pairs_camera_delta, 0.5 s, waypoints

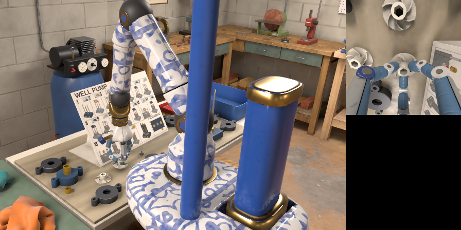R -196 166 1315, -4 92 40, -38 -39 84, 20, tips 0 -17 146, 16 9 146, -16 9 146. Base. Camera 737, 4 -92 -40

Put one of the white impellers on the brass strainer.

position x=+65 y=-95 z=+18 rotation rx=-0.7 ry=+13.4 rz=+5.7 grip=-15 thumb thumb_x=+0 thumb_y=+3 thumb_z=-1 index index_x=-4 index_y=-2 index_z=-2 middle middle_x=+5 middle_y=-3 middle_z=-2 | base forward=+0 left=+0 turn_left=+0.0
